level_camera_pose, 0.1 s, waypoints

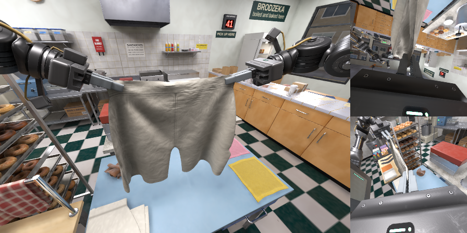R 174 97 385, -94 34 8, 8 0 100, 3. L -156 97 317, 79 47 40, -46 0 89, 9. Base. Head -11 32. Camera 1662, 0 52 85, 100 0 0
R543524346406534508508500600003 L461524329579547540454500589009 B500500500 E500500

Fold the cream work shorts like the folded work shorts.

R544524346406534507508500600000 L461524329579547540454500589000 B500500445 E504502
